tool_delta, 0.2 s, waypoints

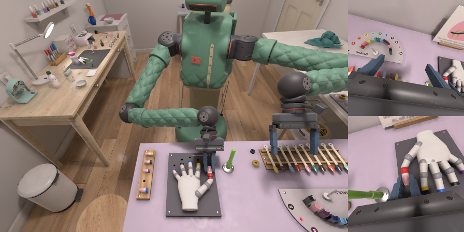R 101 636 329, -2 70 -71, -100 -1 2, 18. L 352 482 298, -3 72 -70, -100 -1 4, 110. Base. Camera 675, -5 71 71, 100 7 0

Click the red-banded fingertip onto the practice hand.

R488499510500497500482 L500500501500500500500 B500500500
